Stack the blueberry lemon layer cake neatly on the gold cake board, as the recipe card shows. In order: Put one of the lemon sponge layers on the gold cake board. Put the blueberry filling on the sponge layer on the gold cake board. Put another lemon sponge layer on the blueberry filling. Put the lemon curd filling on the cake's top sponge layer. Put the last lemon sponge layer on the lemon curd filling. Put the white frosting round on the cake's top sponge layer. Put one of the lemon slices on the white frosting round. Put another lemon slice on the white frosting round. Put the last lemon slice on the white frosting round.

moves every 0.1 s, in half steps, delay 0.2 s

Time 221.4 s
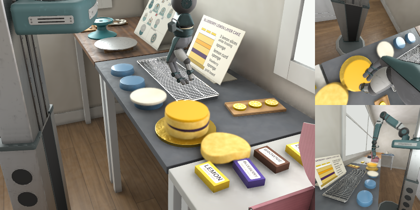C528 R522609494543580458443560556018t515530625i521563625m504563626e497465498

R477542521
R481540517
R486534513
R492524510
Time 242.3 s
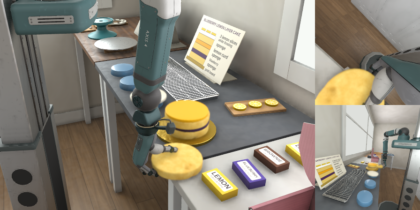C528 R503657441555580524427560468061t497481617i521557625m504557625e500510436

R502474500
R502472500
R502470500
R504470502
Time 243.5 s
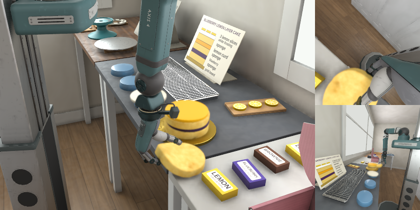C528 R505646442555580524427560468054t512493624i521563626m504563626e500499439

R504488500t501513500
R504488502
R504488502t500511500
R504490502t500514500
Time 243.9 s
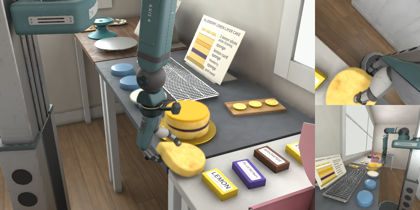C528 R506644442555580524427560468043t515506625i521564626m504564626e500497440

R504490502t500514500
R502490502t500514500
R502490502t500503499i500496499m500497499
R504490502t500504499i500492499m500494499
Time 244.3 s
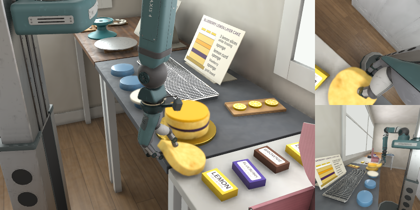C528 R507641443555580524427560468027t515522625i521564626m504564626e500494441

R504490500i500499500m500499500
R506490502t500507499i500498499m500499499
R508486502t500508499i499498499m500499499
R512478504
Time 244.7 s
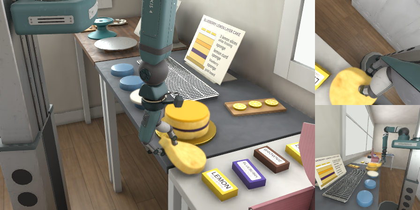C528 R507639443555580524427560468021t515525624i521561626m504562626e500492442

R516470509
R522464511t500504499i500497499m500497499
R526458511
R528442511
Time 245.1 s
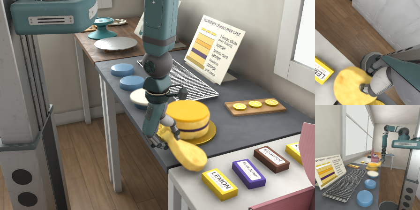C528 R510635444555580524427560468017t515529624i521560625m504562625e500488445

R528424513t500502500
R523414525500496500500i500498500m501499500
R517414539500490500500i500499500
R516414553500484498500t500502500
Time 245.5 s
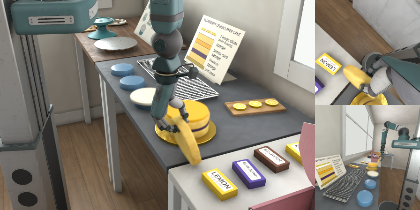C528 R516621447555580524427560468016t515529624i521560625m504561625e497476452

R520418565500482500500t500501500
R521424575500478500500
R521434581500476500500
R525454591500474500500t500501500
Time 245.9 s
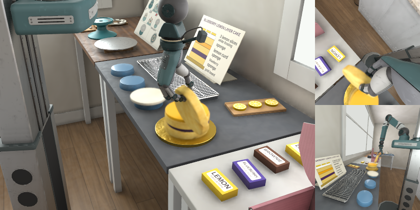C528 R520603460552580530431560460017t515529624i521560625m505561625e490460464

R527474597500470500500
R528494601500470500500i500499500
R530506601500470500500
R527514595500472500500
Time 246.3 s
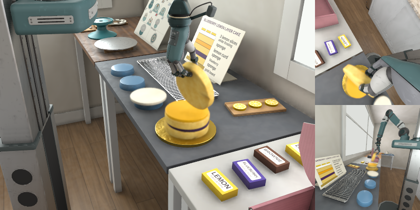C528 R525594481544580540441560446017t515528625i521560625m505561625e486452479

R525514585500476498500m500498500
R518510563500482498500
R510508542500488500500
R505504520
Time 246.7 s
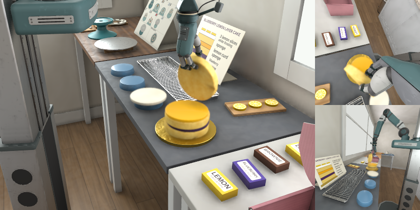C528 R531597501536580548452560436018t515528625i521561626m505561626e489455491

R502500506i500498499
hold
R500498500
R500500500i500498500
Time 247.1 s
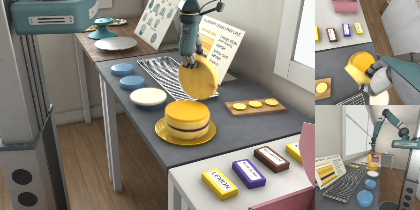C528 R531598505534580549454560434017t515528625i521561625m505561626e490457495

hold
hold
Rm500498499
hold
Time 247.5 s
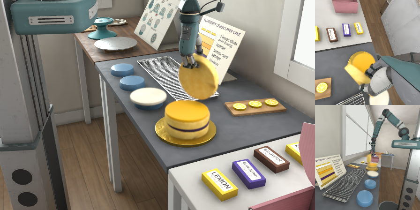C528 R532598505534580549454560434017t515528625i521560626m505561626e491457495

hold
hold
hold
hold
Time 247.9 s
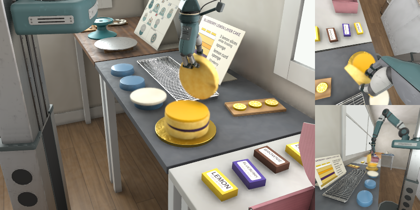C528 R532598505534580549454560434017t515528625i521560626m504560626e491457495

hold
hold
hold
R500512500
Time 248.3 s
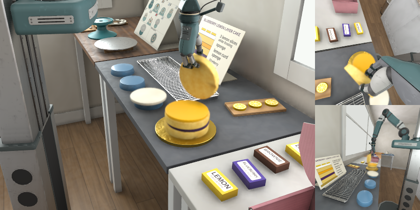C528 R532598505534580549454560434017t515528625i521560626m504560626e491457495

R498524498
R492526488
R485520477
R475518467
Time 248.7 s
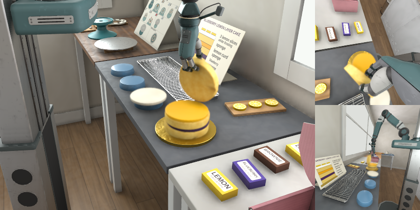C528 R531601505534580549454560434017t515528625i521560626m504560626e492459495

R473518461
R473522461
R473526463
R475530463
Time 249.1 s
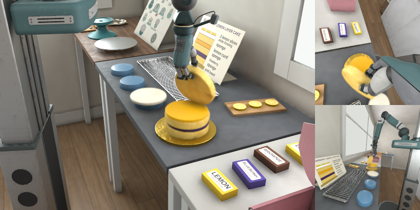C528 R526605497534580549454560434017t515528625i521560626m504560626e495461492

R477534465
R477538469
R479540473
R483542475
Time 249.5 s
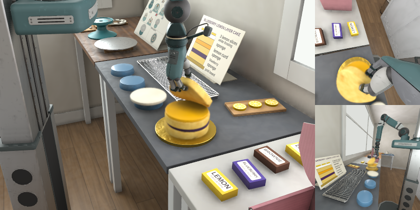C528 R521612490534580549454560434016t515529625i521560626m504560626e499465486

R487542480
R491534484
R492522490
R496512496
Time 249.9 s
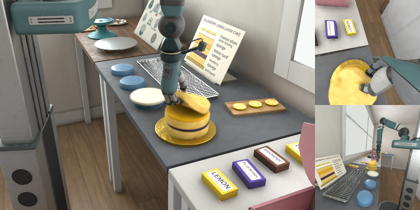C528 R518621485534580549454560434016t515529625i521560626m504560626e504473481

hold
R500500500
hold
R500500500
R504504506500498500500t500497500i500504500m500504500
R506510510t500490500i500513500m500513500
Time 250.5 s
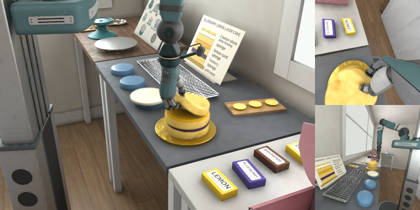C528 R517624484534580549454560435016t515529625i521560626m504560626e506476479

R504514506t500485500i500518500m500514500
R500516498i500516500m500516500
R491510484i500511499m500512499
R481504471i500504500m499509499
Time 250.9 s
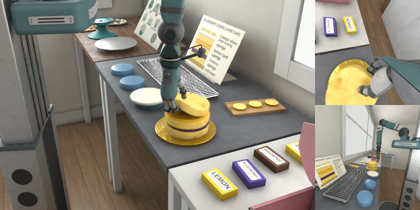C528 R518626485534580550455560434037t515520625i521572626m504572626e507478480

R479494469i500500499
R481486475i500498500m500499500
R485470485m500496500
R486456496500498500500
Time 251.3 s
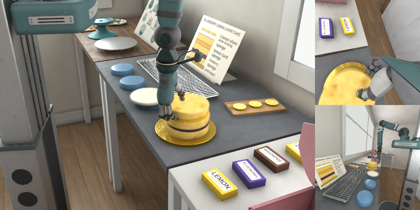C528 R515627481534580550455560434054t515514625i521582625m504584625e507479475

R483458517500492500500
R478470543500484500500
R472478569500476500500
R467482585500470500500
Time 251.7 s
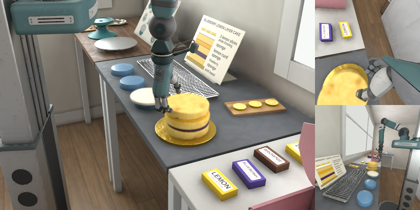C528 R511619479533580550457560433052t515513625i521580625m504581625e502471475

R465488589500466500500
R465496587500464500500
R469514583500464500500
R469536581500466502500
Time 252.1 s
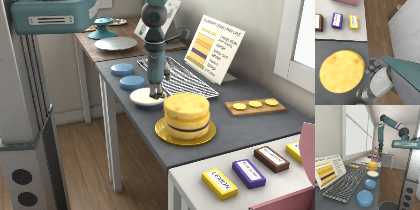C528 R504615497522580556472560425052t515513625i521580625m504581625e500468490

R471554577500468500500
R473564571500470500500
R476566561500472500500
R480560551500476500500
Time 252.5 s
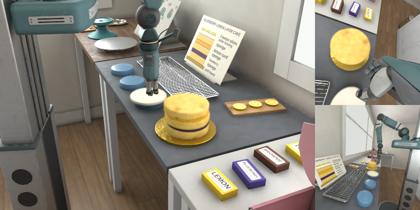C528 R497622515506580560491560421052t515513625i521580625m504581625e501475510

R485546537500484500500
R489530524500490500500
R496516512
R500506504
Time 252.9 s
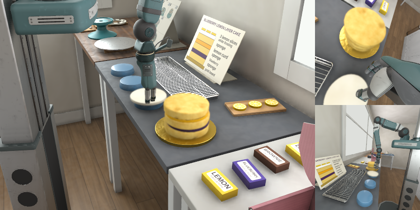C528 R492635526496580560505560420052t515513625i521580625m504581625e502488525

hold
R500500500
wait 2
R500518496t500505500i500495500m500495500
R500536492
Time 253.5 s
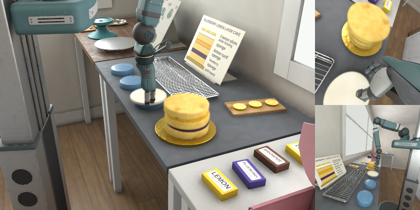C528 R491637528494580560507560420052t515513625i521580625m504581625e501491527

R500542496i500495500m500495500
R500538504t500504500i500496500m500496500
R498526512i500498500m500499500
R497514516i500499500m500498500
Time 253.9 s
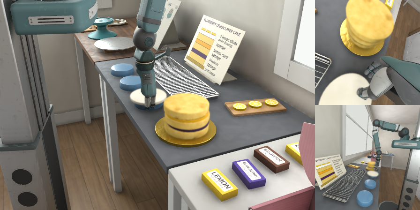C528 R491643527494580560507560420043t515518625i521575625m504576625e503497527

R499506518t500503499i500497500
R497502516t500501500i500499500m500501500
R498500512m500500501
R500498508i500501500
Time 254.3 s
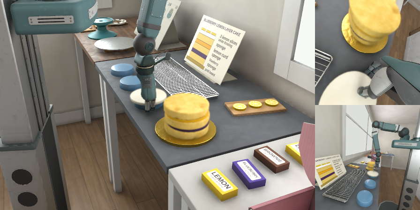C528 R491647530494580560507560420038t515520625i521573625m504573625e502501531

R500488504m500499500
R500480502
R500484502
hold
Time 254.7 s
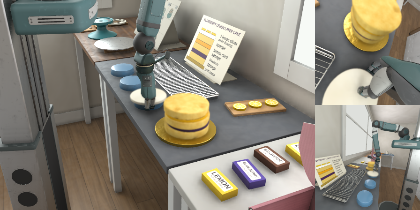C528 R490646532494580560507560420037t515521625i521573625m504573626e501500532

R500500500
hold
R500500498t500506500i500494500m500494500
R500502494t500512500i500488500m500488500
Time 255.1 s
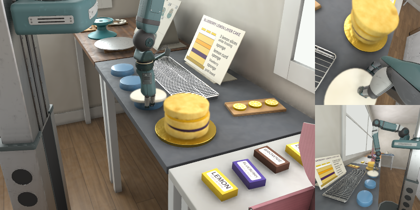C528 R490644533494580560507560420037t515521625i521573625m504573625e500498532

R500506488t500512500i500488500m500488500
R502504488500502500500t500502499i500498499m500499499
R502502490t500506498i500495498m500498499
Rt500501500i500498500
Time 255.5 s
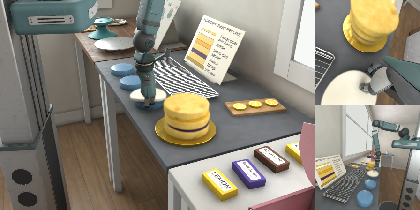C528 R491645531495580560507560420016t515532625i521563626m504562626e501499531

R498496498t500505499i500495500m500496500
R498494500500498500500t500506499i500495499
R500494502
R500494502
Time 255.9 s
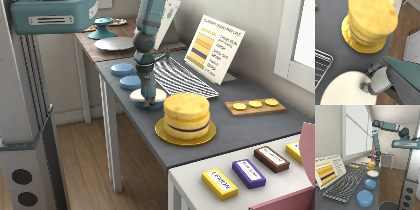C528 R491645530495580560506560420013t515533624i521561625m504561625e502499530

R500494502m500498499
R500492504i499496499
R500486504
R500476506
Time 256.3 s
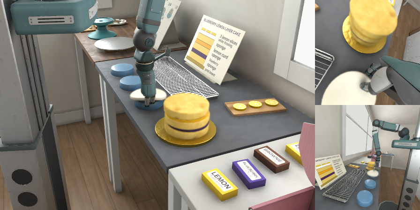C528 R491644530494580560507560420012t515533624i521560625m504561625e502498530

R498466510t501506498
R498456514
R497446518m501498500
R499430526500498500500
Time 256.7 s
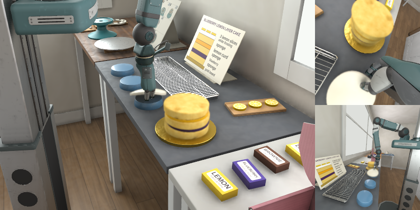C528 R491639532494580560507560420010t515534624i521559625m504560625e499492531

R499414532t500504499
R499408528500500500500
R503408516500504500500
R520412491500510500500
